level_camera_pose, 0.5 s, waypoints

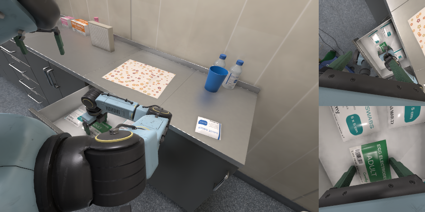R -255 640 507, -10 99 8, 53 -1 85, 100. L -402 270 547, 0 100 0, 97 0 22, 110. Camera 656, 8 67 74, 99 -12 0
R436660377490599508553499585100 L400568387500600500597500522110

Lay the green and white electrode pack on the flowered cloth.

R436651377490599508552499585096
